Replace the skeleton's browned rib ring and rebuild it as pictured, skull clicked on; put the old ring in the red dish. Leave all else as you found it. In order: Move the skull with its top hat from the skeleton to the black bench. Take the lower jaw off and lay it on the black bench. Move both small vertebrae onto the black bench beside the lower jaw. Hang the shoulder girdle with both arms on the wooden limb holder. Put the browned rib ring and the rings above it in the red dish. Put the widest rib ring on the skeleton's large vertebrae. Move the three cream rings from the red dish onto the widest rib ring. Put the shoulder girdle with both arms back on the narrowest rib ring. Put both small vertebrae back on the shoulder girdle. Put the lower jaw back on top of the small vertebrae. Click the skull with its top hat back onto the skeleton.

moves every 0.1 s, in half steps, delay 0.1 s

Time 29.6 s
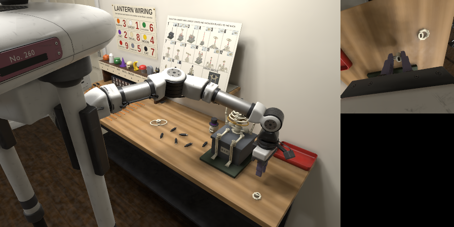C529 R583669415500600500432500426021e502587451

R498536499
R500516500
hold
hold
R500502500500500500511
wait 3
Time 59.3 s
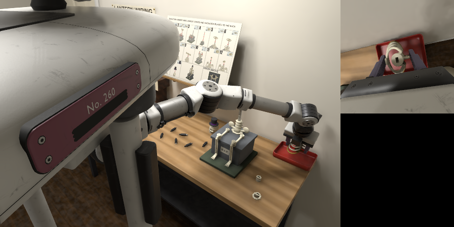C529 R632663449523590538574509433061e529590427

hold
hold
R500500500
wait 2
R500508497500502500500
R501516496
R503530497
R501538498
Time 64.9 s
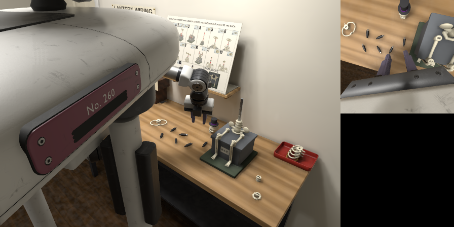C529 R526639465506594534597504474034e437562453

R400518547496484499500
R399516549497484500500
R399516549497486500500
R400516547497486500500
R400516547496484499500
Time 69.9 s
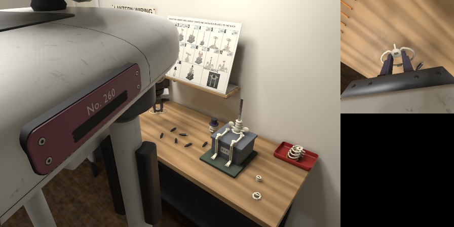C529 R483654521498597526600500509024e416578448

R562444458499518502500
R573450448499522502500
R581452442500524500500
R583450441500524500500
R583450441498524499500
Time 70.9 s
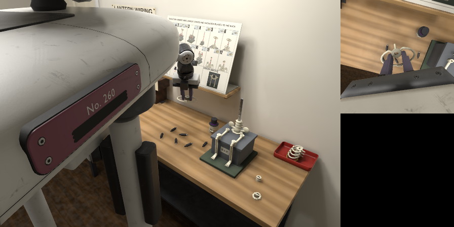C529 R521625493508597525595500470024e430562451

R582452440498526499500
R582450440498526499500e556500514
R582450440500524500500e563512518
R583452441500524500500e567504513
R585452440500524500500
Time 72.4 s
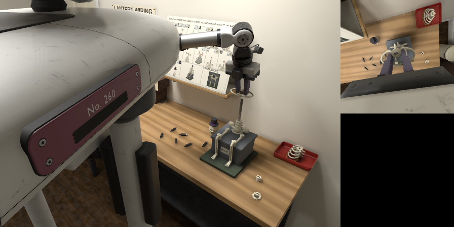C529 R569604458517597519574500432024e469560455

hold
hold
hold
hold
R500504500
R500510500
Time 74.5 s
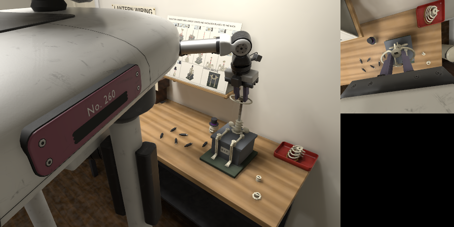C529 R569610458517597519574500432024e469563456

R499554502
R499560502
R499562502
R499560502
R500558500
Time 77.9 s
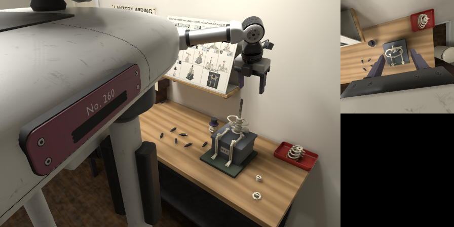C529 R578599454518596521574501432070e476557452

R584564463507500498500
R586564461508500496500
R586566461508500496500
R584566463508500496500
R585570468508500496500
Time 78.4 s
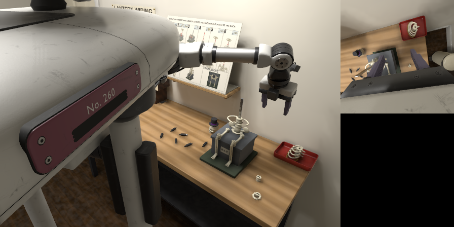C529 R600616443520594527573504432070e497563448

R583574474508500496500
R578580486508500496500
R572586500508500496500
R566592514508500496500
R558594527508502496500
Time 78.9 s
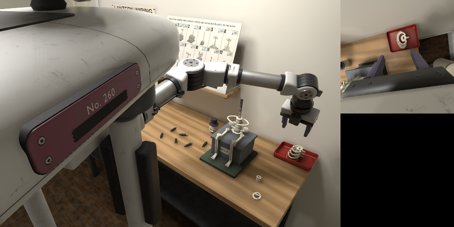C529 R620637439522592534573507432070e517574438

R548590533
R538582536504500498500
R526562531
R516540521
R507518511
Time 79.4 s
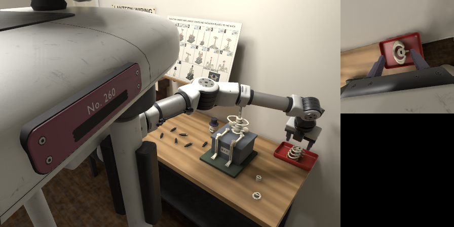C529 R631657447523590537573509432070e527588429

R502506504501500498500
hold
hold
hold
R500510500
R503524500
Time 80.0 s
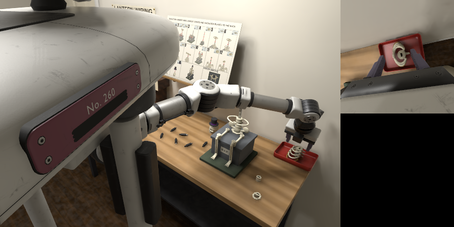C529 R631658448524590537573509432070e528590428

R503542500
R501554498
R500548497
R501534498
R500516500
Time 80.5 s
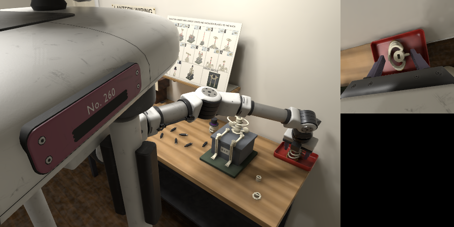C529 R632669447524590537573509432070e529596427

hold
hold
R500500500500502500479
hold
hold
hold
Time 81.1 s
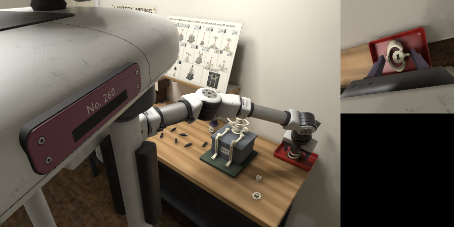C529 R632671447524590537572509432070e529597426

hold
hold
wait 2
R500490500
R500480500
R500462500
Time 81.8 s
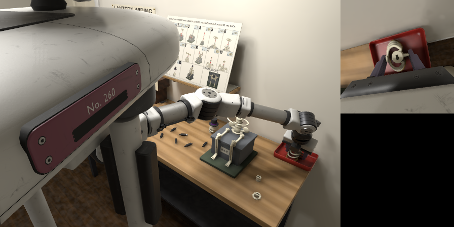C529 R632669447524590537572509432057e529596427

R500448500
R499440502500498500500
R500440500
R500444500500496500500
R500448500500492500500
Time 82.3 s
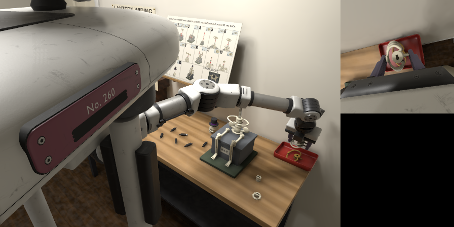C529 R632656447524590537573509432057e528590428

R499454502500490500500
R499456502500488500500
R499458502500486500500
R498462499500484500500
R498464499500484500500
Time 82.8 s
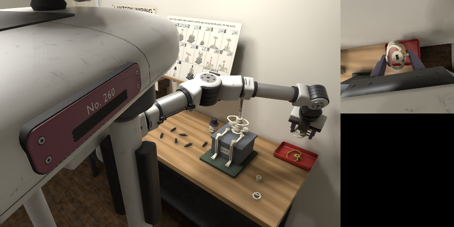C529 R631644448520590540580508441057e529583427

R499468502500484500500
R499468502499482502500
R497470500500482500500
R494470501500482500500
R494470501502482501500
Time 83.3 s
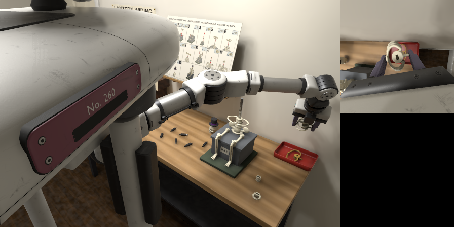C529 R631635448514590542588508454057e532580423

R494470501502482501500
R493470502500482500500
R490470502500482500500
R487470503500482500500
R486472501500482500500
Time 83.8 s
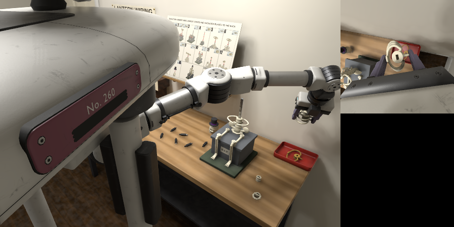C529 R629627448506589544595509469057e534576418

R485472503499482502500
R485474503499482502500
R483474502500482500500
R479476504500482500500
R476476504500482500500
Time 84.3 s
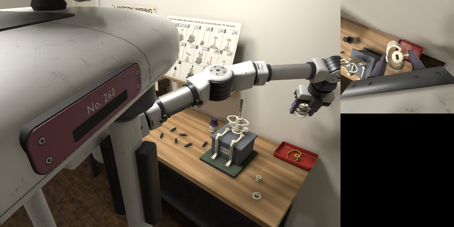C529 R625620449499590544599508486057e535573416

R475478505502480501500
R473478504502480501500
R473482504500480500500
R471482505499482502500
R469484506499482502500
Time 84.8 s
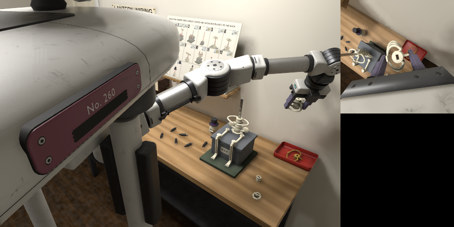C529 R618614450491589544600508503057e533570418

R469484506500480500500
R468488505500480500500
R468488505500480500500
R468490505499482502500
R469492503499482502500
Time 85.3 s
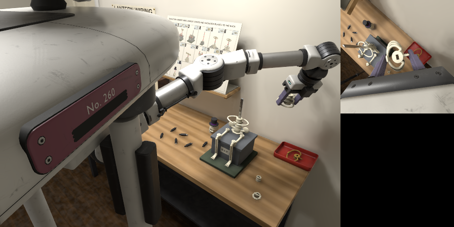C529 R609611452483590541597508521057e529567422

R471492505500482500500
R471492505500482500500
R471492505500484500500
R471494505500484500500
R471494505500484500500
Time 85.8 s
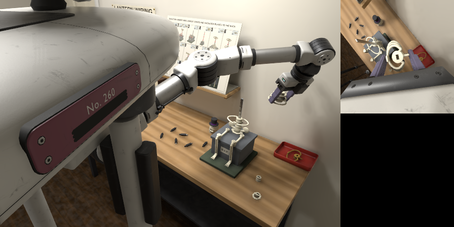C529 R601609453477590538593508536057e525565427

R473494504499484502500
R483496502
R494498501
hold
hold
hold
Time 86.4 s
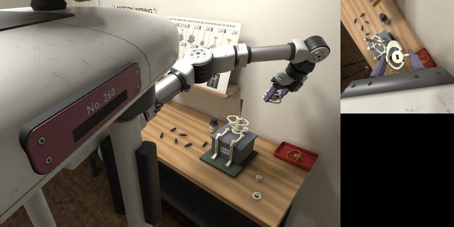C529 R597608454473590536589509544057e522564430

hold
hold
R501500498
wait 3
R489498501500492500500
R476494504500486500500
R471492505500484500500e483486512
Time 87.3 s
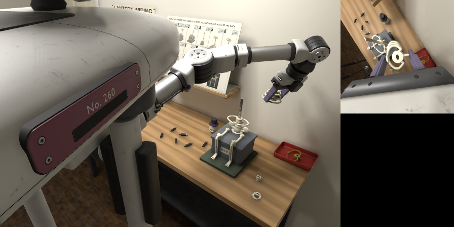C529 R596608454473590535589509546057e522564430

R471492505500482500500e481484511
R471492505500482500500e483486512
R469494506500482500500
R468492505500482500500
R463490504500482500500
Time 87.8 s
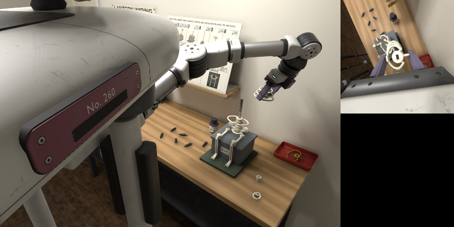C529 R589606455468590531580508559057e517561433

R459490506499484502500
R455490508499484502500
R452488508499484502500
R450488508500486500500
R452496508500492500500
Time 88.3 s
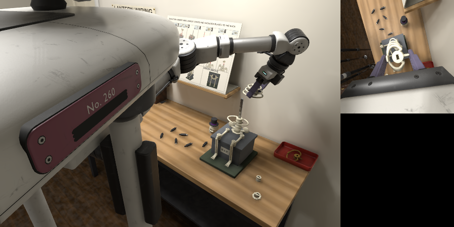C529 R578603457463590525570509570057e508559439

R460506509500496500500
R476516504e476496511
R490518502
R497512500
hold
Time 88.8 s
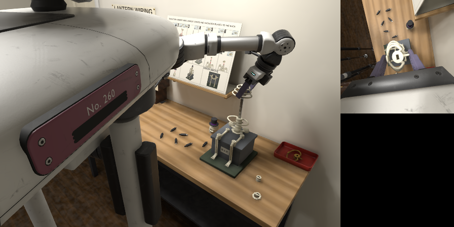C529 R569605458462590524567509573057e500557443

hold
hold
hold
R500506500
R500512500
R500514500
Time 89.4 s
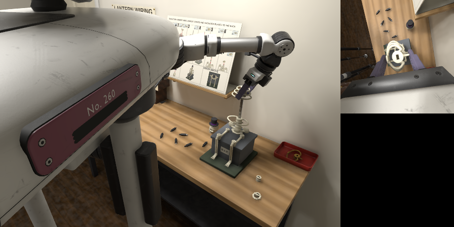C529 R569607458463590524567509573057e500557444

R500514500
R500514500
R500512500
hold
hold
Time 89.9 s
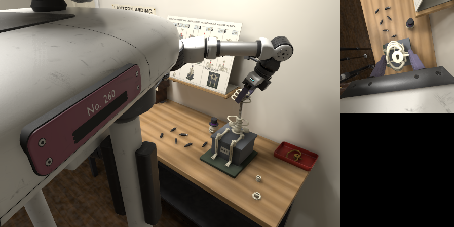C529 R569610458462590524567509573057e500559444

hold
R499508502
R500520500
R500534500e500506503
R500546500e500498500
R498552499e502504501
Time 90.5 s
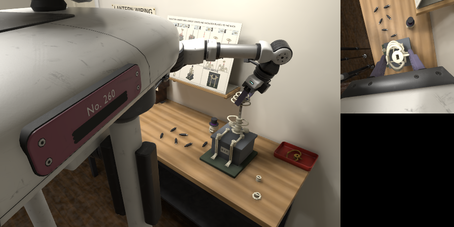C529 R569614458463590524567509573057e500560445

R498554499
R500554500
R500552500
R500540500
R500526500
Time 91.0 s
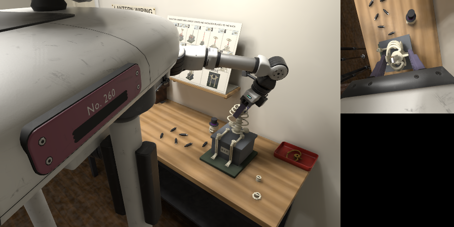C529 R569628458462590524567509573057e500564446

hold
R500502500
hold
hold
R500502500500500500510
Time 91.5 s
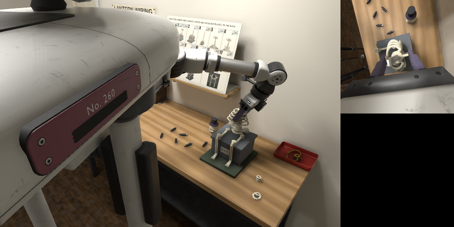C529 R569631458462590524567509573057e501566446

hold
hold
hold
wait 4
R500486500
R500470500
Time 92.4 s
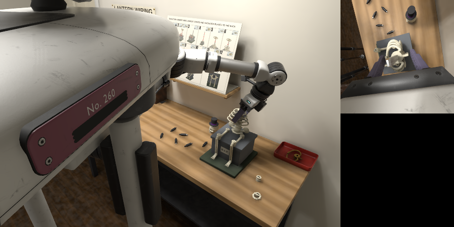C529 R569631458462590524568509573067e501565446

R500446500
R499426502
R499414502
R498414499
R493424492
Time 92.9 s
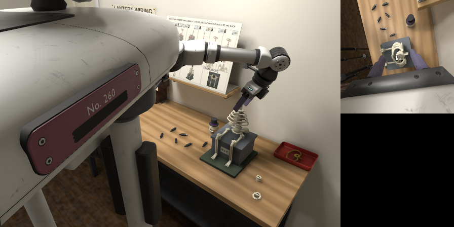C529 R569616458463590524567509573067e500559444

R485436483
R473450470
R463464460
R465476464
R476484475
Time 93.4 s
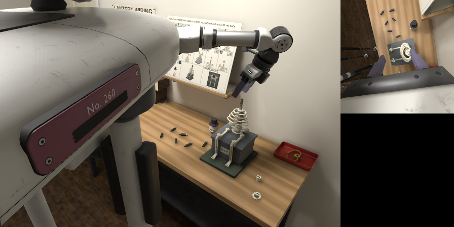C529 R562600452463590524568508573067e493548443

R487494487
hold
hold
hold
B501502500
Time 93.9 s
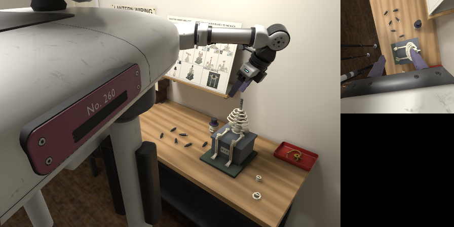C529 R560599449463590524567509573067e491547443

B503507500
R500500500 B506514500
B509522500
B512529500
B514534500
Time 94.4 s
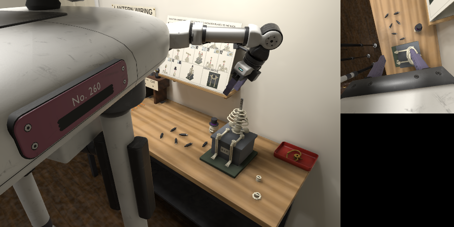C529 R555599454462590524567509573067e487547447

B515538500
B516540500
B517540500
B517539500
B515537500
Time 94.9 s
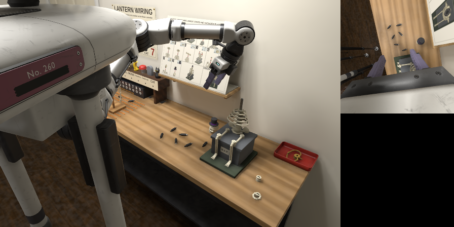C529 R538598469463590524567509573067e471547461

B513533500
B511527500
B509521500
B506514500
B503507500
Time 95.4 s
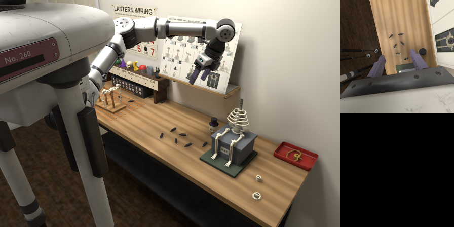C529 R526599480463590524567509573067e458547473

hold
hold
hold
hold
R488504508500500500463
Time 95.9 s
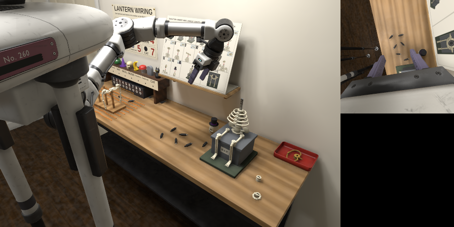C529 R526599481463590524567509573067e457547474

R476508517500502500500
R455514533498504499500
R436518544500508497500
R422524555498516496500
R418526560495526493500
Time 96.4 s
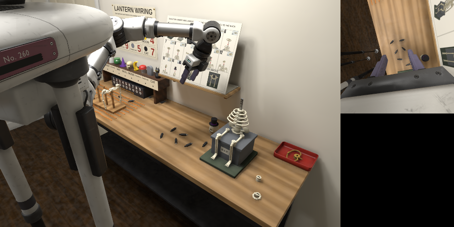C529 R515602488465590525571508570049e447547478

R416528563493532492500
R416528563492538491500
R415528560491540492500
R415528560491540492500
R415528560489540494500
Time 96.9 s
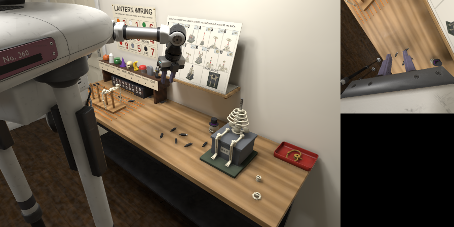C529 R491610506482595527592506540030e410552482

R415528560489542494500
R415528560489542494500e402548488
R415528560488540496500e410550484
R414528559488540498500e423548481
R414528559488542498500
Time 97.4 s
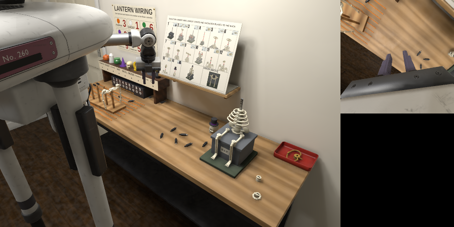C529 R470617521495597522600504507030e389561480

R414526559488542498500
R412526558488540498500
R412528558487540500500
R412528558487542503500
R412528558489542504500
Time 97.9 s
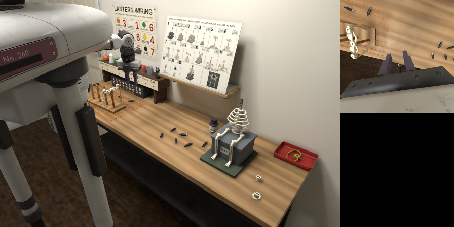C529 R448624537502599510595501469030e375572475

R412528558489540504500
R412528558490534502500
R412526558492528504500
R418526554495520503500
R427522549497514503500
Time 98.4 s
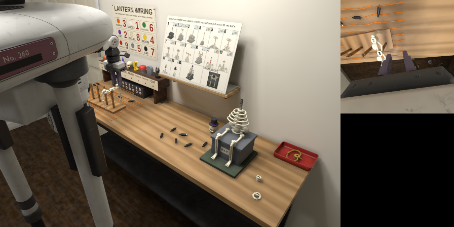C529 R424631552501600500581499441030e374578475

R447516537
R465510524502502501500
R484504510
R495502503
hold
